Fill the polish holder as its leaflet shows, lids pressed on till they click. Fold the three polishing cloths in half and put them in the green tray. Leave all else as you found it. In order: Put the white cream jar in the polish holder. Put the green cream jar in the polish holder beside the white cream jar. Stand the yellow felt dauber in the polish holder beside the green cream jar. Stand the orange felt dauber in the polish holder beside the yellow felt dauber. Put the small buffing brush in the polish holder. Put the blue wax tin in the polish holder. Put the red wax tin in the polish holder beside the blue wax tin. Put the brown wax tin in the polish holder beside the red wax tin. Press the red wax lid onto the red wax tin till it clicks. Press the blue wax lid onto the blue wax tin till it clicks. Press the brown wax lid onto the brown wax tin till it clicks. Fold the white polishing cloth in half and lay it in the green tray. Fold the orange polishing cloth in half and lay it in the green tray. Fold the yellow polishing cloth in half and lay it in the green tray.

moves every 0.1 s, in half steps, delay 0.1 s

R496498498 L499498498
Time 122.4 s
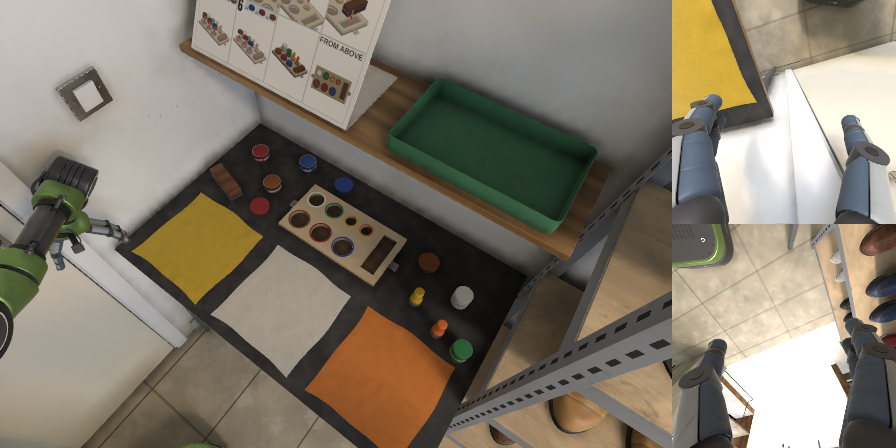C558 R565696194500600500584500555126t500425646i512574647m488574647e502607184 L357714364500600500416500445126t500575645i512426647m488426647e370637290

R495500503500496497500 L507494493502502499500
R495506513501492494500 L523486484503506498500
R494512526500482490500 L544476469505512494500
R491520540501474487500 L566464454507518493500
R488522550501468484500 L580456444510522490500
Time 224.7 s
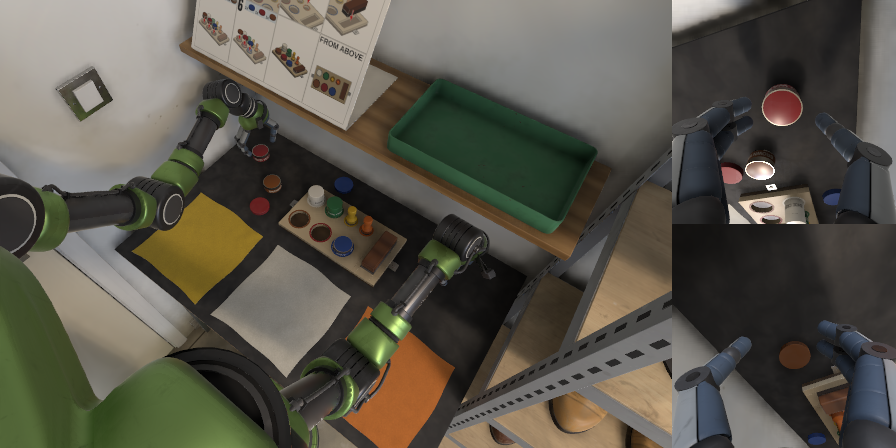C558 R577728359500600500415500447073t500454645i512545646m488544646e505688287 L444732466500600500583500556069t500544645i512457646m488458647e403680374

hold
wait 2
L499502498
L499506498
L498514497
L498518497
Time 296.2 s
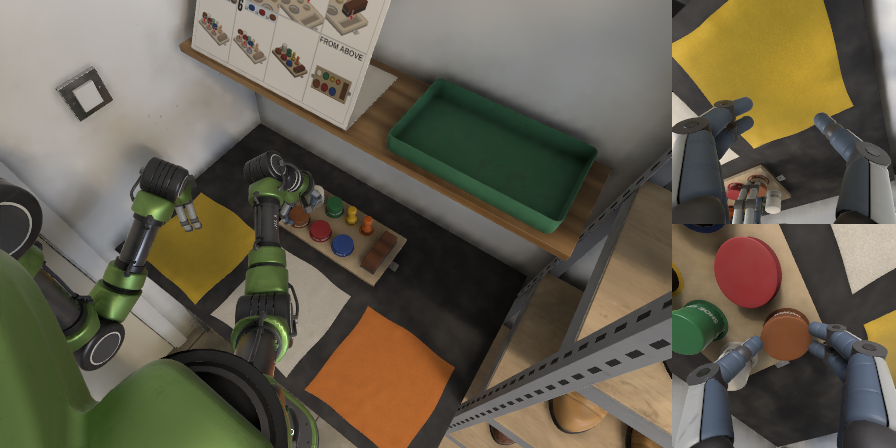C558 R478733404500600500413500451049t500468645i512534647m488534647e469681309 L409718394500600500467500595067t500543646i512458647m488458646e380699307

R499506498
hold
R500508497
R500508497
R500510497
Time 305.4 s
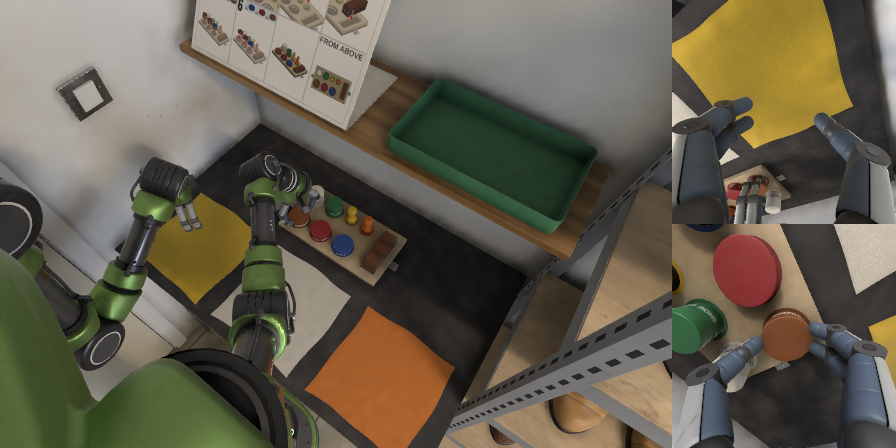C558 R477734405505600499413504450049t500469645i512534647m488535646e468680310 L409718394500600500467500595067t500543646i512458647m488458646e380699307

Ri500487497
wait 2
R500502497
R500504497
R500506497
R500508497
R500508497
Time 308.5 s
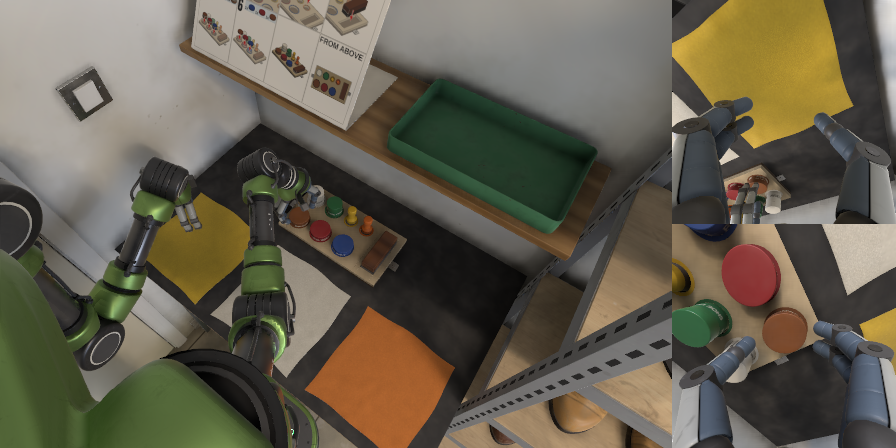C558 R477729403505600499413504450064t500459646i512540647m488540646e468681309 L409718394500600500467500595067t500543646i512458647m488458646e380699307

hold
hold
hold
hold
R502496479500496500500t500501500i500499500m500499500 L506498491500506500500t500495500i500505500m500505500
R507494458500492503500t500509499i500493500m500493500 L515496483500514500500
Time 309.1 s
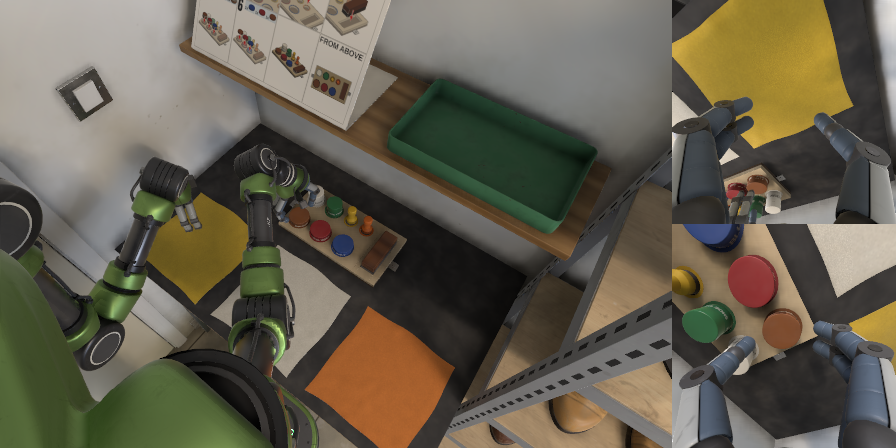C558 R477725402505600499413504450064t500459646i512540647m488540646e468681308 L409718394500600500467500595067t500543646i512458647m488458646e380699307

R513492428500488503500t500503500i500497500m500497500 L525494473500522500500t500495500i500505500m500505500
R518488407501486504500t500508499i500493500m500493500 L535492463502530499500i500502500m500502500
R521488390501484504500t500499500i500499500m500499500 L544494458500534500500t500493499i500505500m500506500
R523488386501482504500t500499500 L548498454500538500500t500497500i500502500m500502500
R522490385501482504500 L556504447500540500500t500501500i500501500m500501500
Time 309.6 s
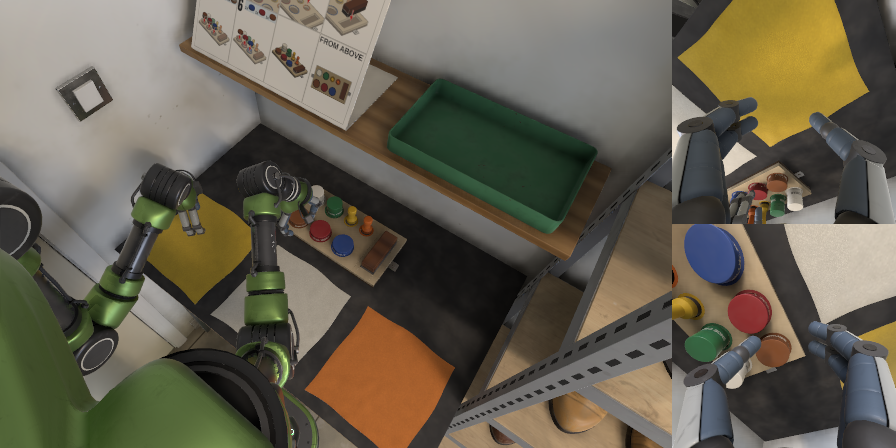C558 R479724388503600500417502444051t500466645i512534647m488534647e470690295 L414717389500600500482500598055t500536645i512463647m488464646e377698305

R519492384500482503500 L563512439499542498500t500503500
R518496383500482503500 L568514436499544498500t500502500m500499500
R515502382500480503500 L571516434499544498500
R514506383498480501500 L572516433499544498500
R514508383498480501500 L574518431499544498500
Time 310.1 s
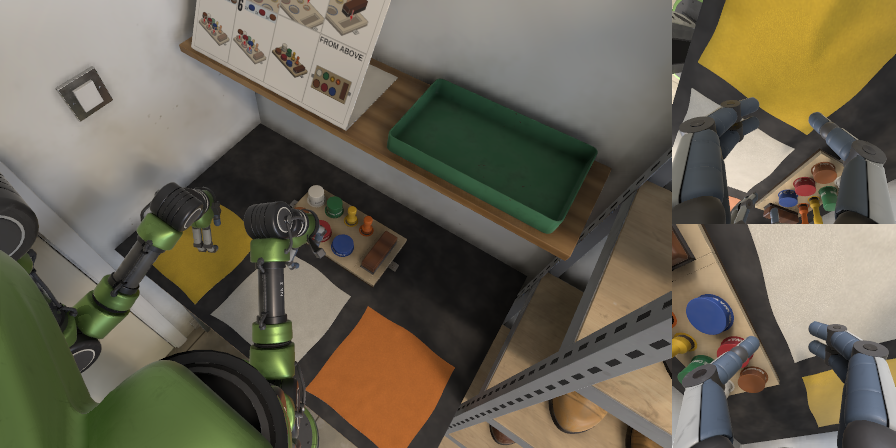C558 R483723365500600501425501433054t500464645i512535647m488535647e473698272 L427719377499600500512500599054t500537645i512465647m488465646e370697303

R512508384498482501500 L573518430499544498500
R514508383498482501500 L572518433499544498500
R512510384498482501500 L571518431498544501500
R512512387498484501500 L571520434498542501500
R509524408498486501500 L562530442499536498500
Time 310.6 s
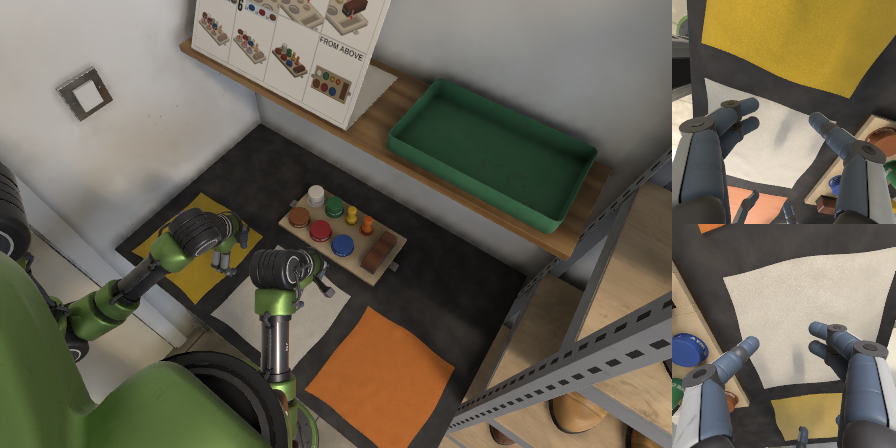C558 R486724341499600500435499424054t500464645i512535647m488535647e474700247 L442723364499600500542501591054t500537645i512465647m488465646e365697307

R506536432500490500500 L547542455499526498500
R504548461499492498500 L527550472499518498500
R501552480 L512554486
R499546491 L502548496
R499536498500500500500 L499538498
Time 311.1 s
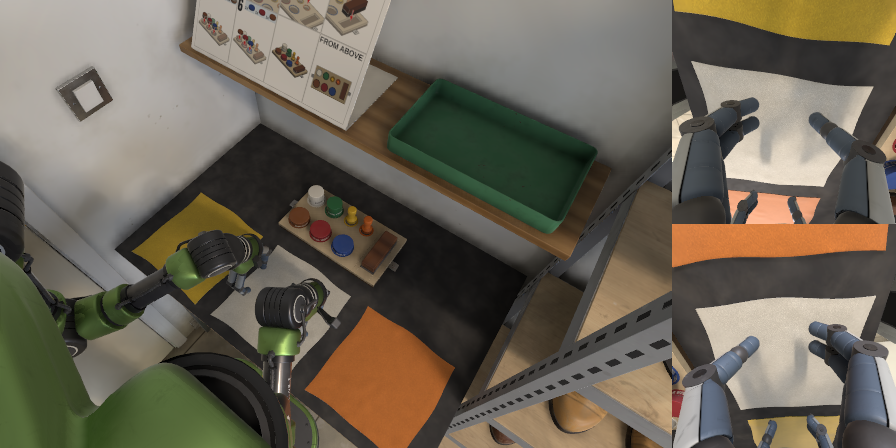C558 R487732328499600499441499419054t500464645i512535647m488535647e473697231 L451732355499600499558501581054t500537645i512465647m488465646e364697310

R499524498 L499522498
hold
L500504500
hold
hold
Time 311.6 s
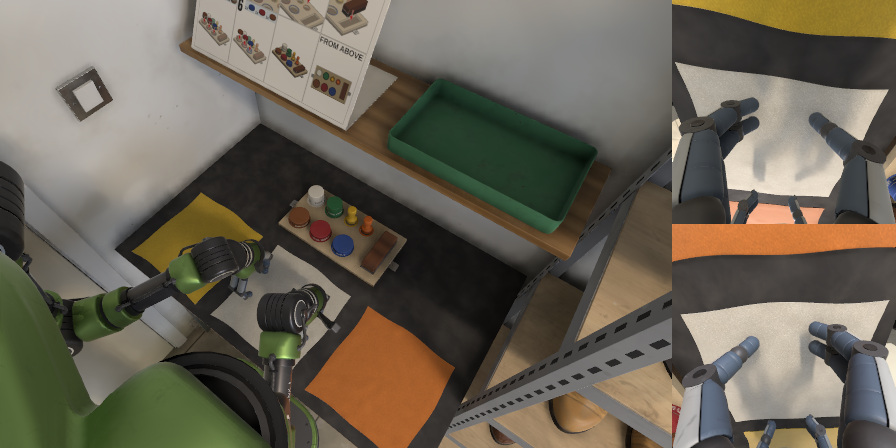C558 R487737328499600499441499419054t500464645i512535647m488535647e473697229 L451737355499600499559501581054t500537645i512465647m488465646e363697309

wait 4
R498500501
hold
hold
hold
R499506498 L499506498
R499512498 L499512498
R499516498 L499516498
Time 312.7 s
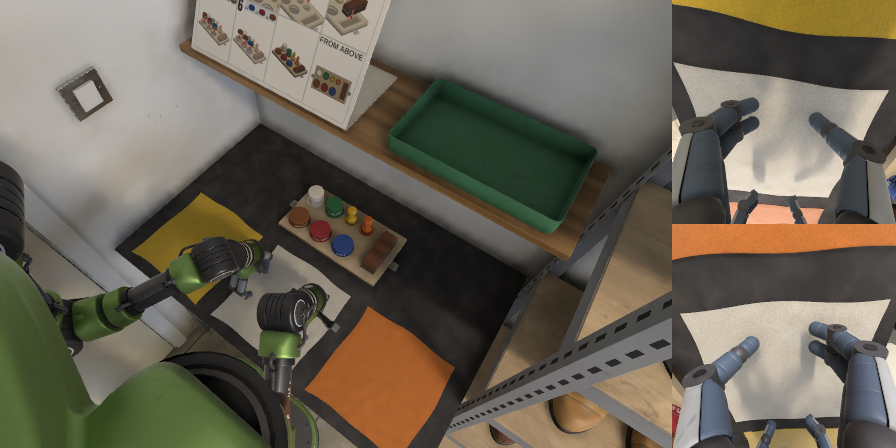C558 R487737328499600499441499419054t500464645i512535647m488535647e473697230 L451737355499600499559501581054t500537645i512465647m488465646e363697309

R500518500 L500518500
R500516500 L500516500
R500512500 L500512500
R499510498 L499510498
R499506498
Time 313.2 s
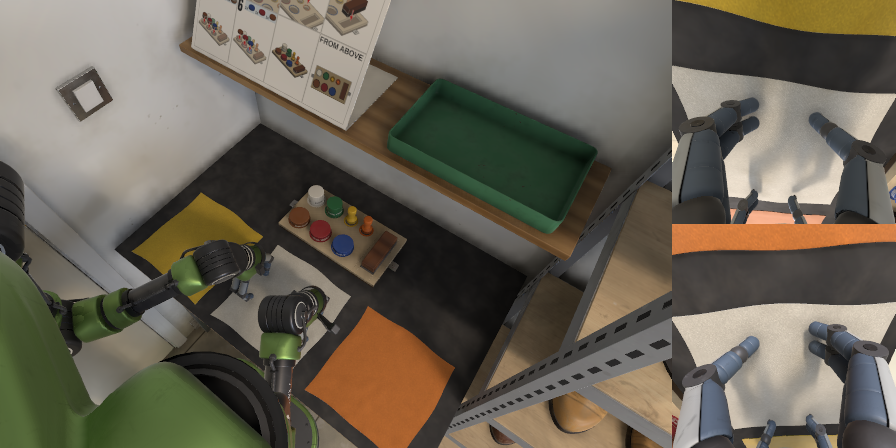C558 R487741328499600499441499419054t500464645i512535647m488535647e473697229 L451740355499600499559501581054t500537645i512465647m488465646e362696309

R499504498 L499504498
hold
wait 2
R499502498 L499502498
R499504498
L499502498
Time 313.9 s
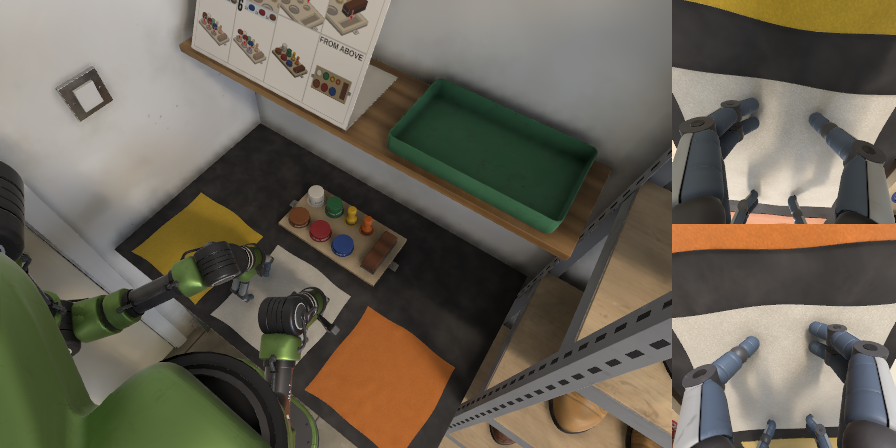C558 R487742328499600499441499419055t500463645i512535647m488535647e473697229 L451742355499600499559501581054t500537645i512465647m488465646e362696309

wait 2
Rt500505500i500495500m500495500 Lt500495500i500505500m500505500
hold
Rm500495500
Rt500505500i500495500m500495500 Lt500495500i500505500m500505500
Rt500499500i500495500m500495500 Lt500495500i500505500m500505500
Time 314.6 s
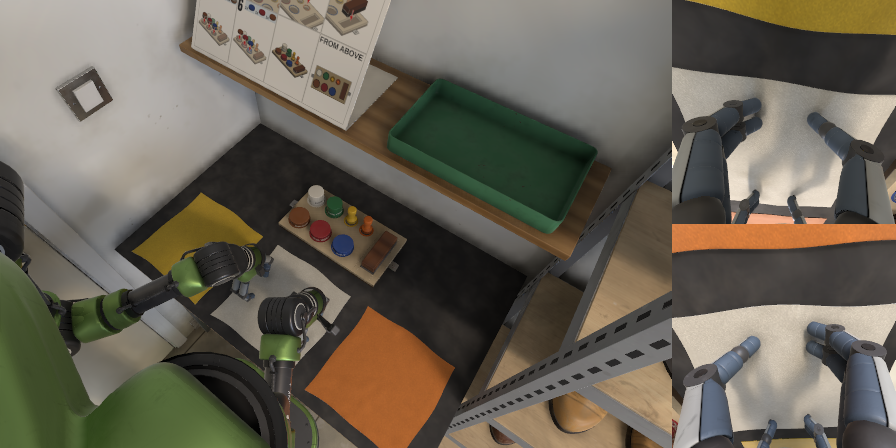C558 R487742328500600499441499419050t500465645i512533647m488532647e473697229 L451742355499600499559501581049t500535645i512468647m488469646e362696309

Rt500499500i500495500m500495500 Lt500495500i500505500m500505500
Ri500495500m500495500 Lt500495500i500505500m500505500
Ri500494500m500495500 Lt500495500i500505500m500505500
Rm500495500 Lt500495500i500505500m500505500
R500504500i500494500m500494500 L500504500t500495500i500506500m500505500
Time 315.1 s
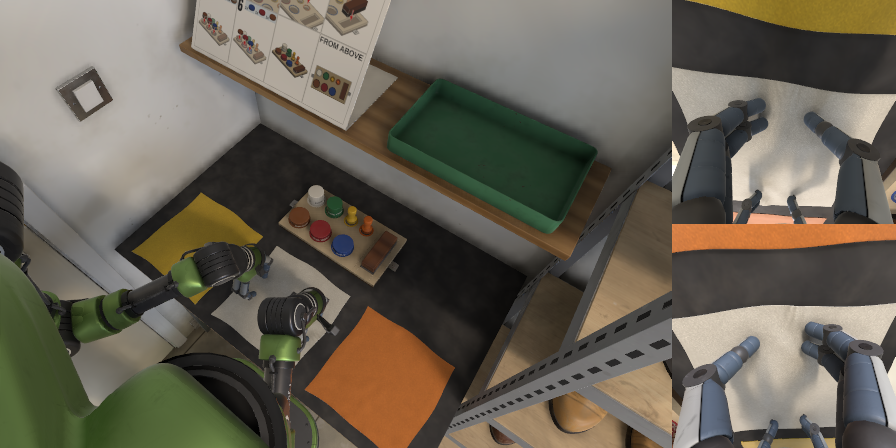C558 R487742328499600499441499419048t500464645i512531647m488526647e473697229 L451741355500600500559501581039t500531646i512472647m488476646e362696309

Ri500499500m500494500 Lt500495500i500506500m500505500
Rm500494499 Lt500494500i500506500m500505500
Ri500498499m500498499 Lt500500499m500505500
Rt500507499i500494498m500494498 Li500502499m500505500
Rt500513498i500489498m500489497 L500504500m500505500
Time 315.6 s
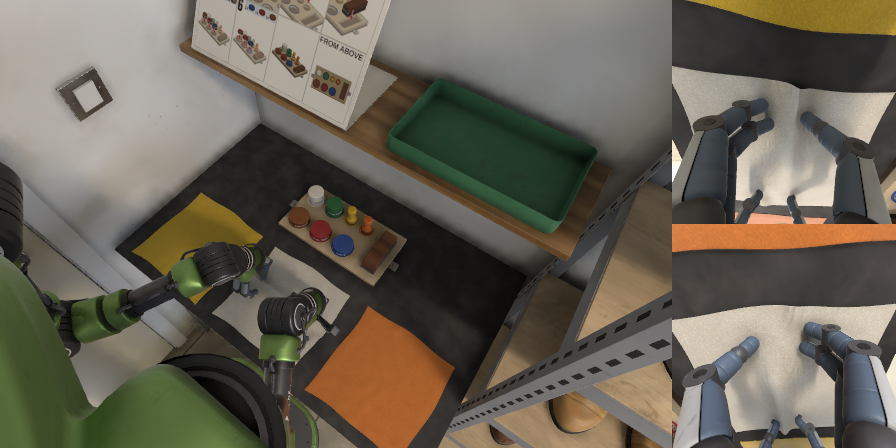C558 R487742328499600499441499419046t500464645i512530647m488524647e473697229 L451741355499600499559501581031t500527646i512475648m488483646e362696309

Rt500517496i500487497m500487496 Lm500505500
Rt500516496i500488497m500488497 Li500501500m500505500
Rt500512497i500490498m500490498 Lt500501501
Rt500509499i500492499m500492499 Lt500498500i500502499m500503499
Rt500507499i500493499m500493499 Lt500491498i500507498m500507497
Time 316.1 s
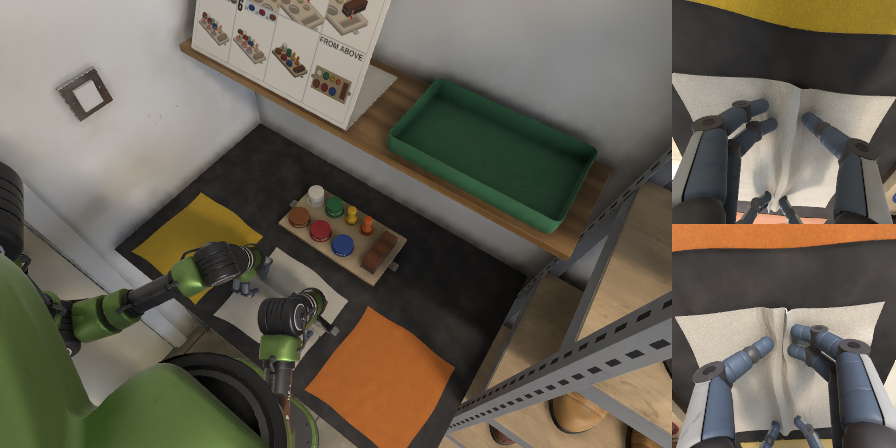C558 R487742328500600499441499419013t500482641i512514643m488509643e473697229 L451741355499600499559501581030t500528645i512475647m488486647e362696309

Rt500506499i500494499m500494499 Lt500485496i500512497m500512495
Rt500505499i500494499m500493499 Lt500484495i500512497m500512495
Rt500505499 Lt500488497i500510498m500509497
Ri500495499m500493498 Lt500492498i500507498m500507498
Rt500506498i500495499m500493498 Lt500495499i500506499m500506499
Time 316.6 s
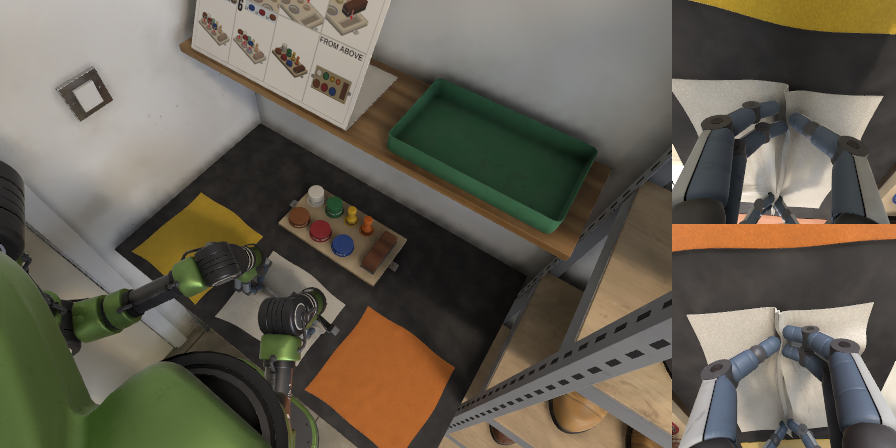C558 R487742328499600499441499419001t500487641i512507643m488504644e473697229 L451742355499600499559501581002t500513641i512488643m488499642e362696309

Rt500507498m500492498 Lt500495499m500507499
Ri500495499 Lt500494498i500504499
Ri500494498m500492497 Lt500493498m500508498
Rt500508497m500491497 Li500503500m500508497
Rt500509497 Lt500492498i500503500m500509497
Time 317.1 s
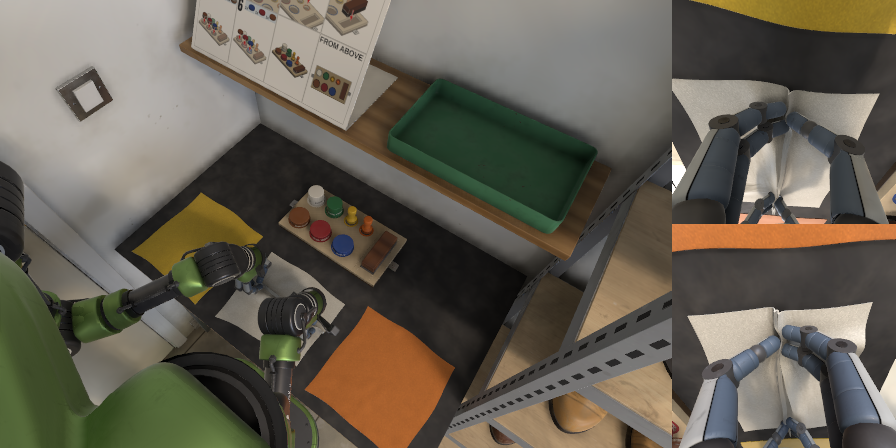C558 R487742328499600499441499419000t500487642i512506644m488503644e473697229 L451742355499600499559501581000t500511642i512494642m488500644e362696309

Ri500494498 Lt500492497i500503500m500509496
Rm500491496 Lt500491497i500503499m500510496
Ri500493497 Li500504499
Rt500510496m500490496
Lt500490496m500511495
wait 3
Lm500512495
hold
Li500504499
hold
hold
Lt500489495i500504498
hold
hold
L500496500t500492496i500501499m500508496
L502492499t500503500i500489502m500492500
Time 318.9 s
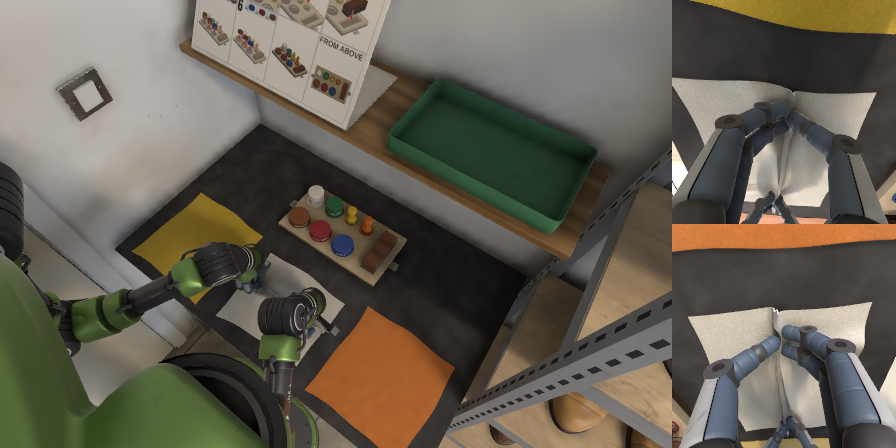C558 R487742328499600499441499419000t500487643i512506644m488503645e473697229 L451742355499600499559501581000t500511643i512497643m488500646e362696309

L500490497502500499500t500516502i500477503m500481501
L500488497503500498500t500521503i500474503m500475501
L497490495t500518502m500476501
L495492493m500483500
L494494492t500503500i500494500
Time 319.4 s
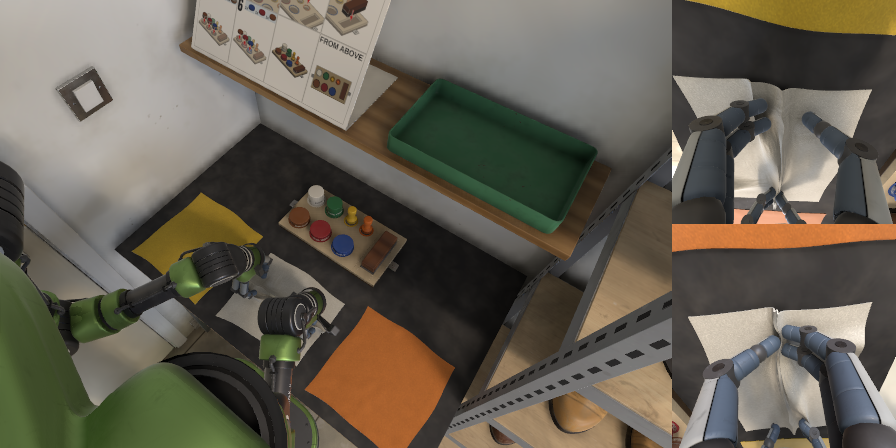C558 R487742328499600499441499419000t500487643i512506644m488503645e473697229 L451740355500600500559500581039t500530646i512472647m488476647e361696309

L494496492i500498500
L494498492
L494502492
L494502492
L495504493
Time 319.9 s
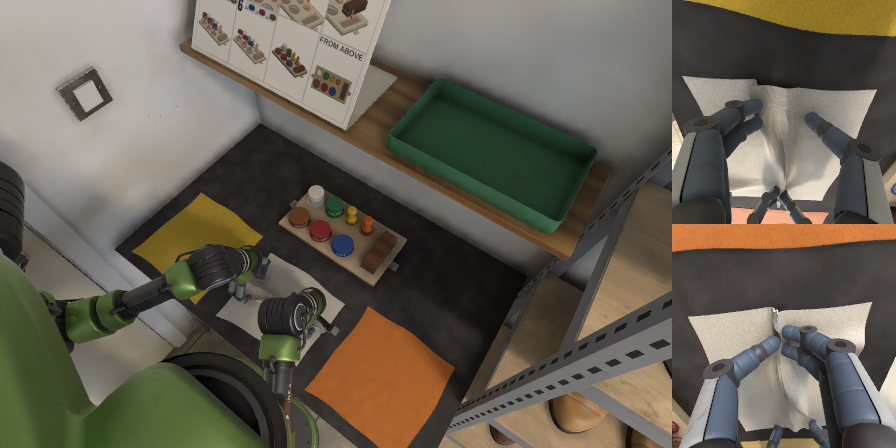C558 R487742328499600499441499419000t500487643i512506644m488503645e473697229 L450739353500600501559499581046t500532645i512469647m488469646e360696309

hold
hold
hold
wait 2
L500490500t500505500i500495500m500495500
L497482500498500501500
